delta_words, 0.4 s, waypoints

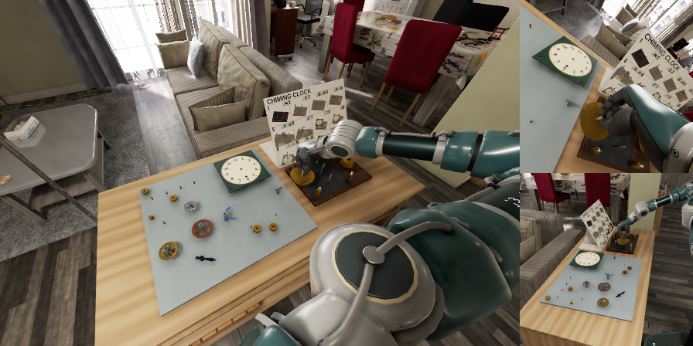R 150 495 474, 0 100 -1, -40 1 92, 3, tips 15 37 125, 24 56 126, 6 55 125, -10 42 57, -22 42 52. Base. Head -49 47. Camera 647, 0 73 68, 100 0 0

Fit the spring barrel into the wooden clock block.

R right 118 down 15 away 37 cw 23 close 3t500508498i499496498m500497499r500500501l500500500 B500500500 E501500
